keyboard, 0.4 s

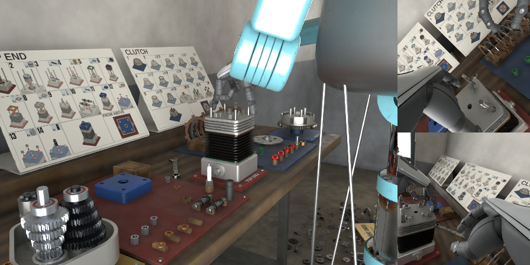R 133 130 1097, -14 86 -49, -98 -19 -5, 21, tips 15 29 125, 21 65 125, 4 65 125. L 84 162 934, 0 100 0, 80 0 -60, 73, tips 15 13 123, 15 -106 123, 6 -44 76. Base. Camera 340, 0 23 97, 100 1 0

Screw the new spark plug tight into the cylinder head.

R> x1 L> a1 r11 s2 x4 thumb -1 -2 1 index 0 8 2
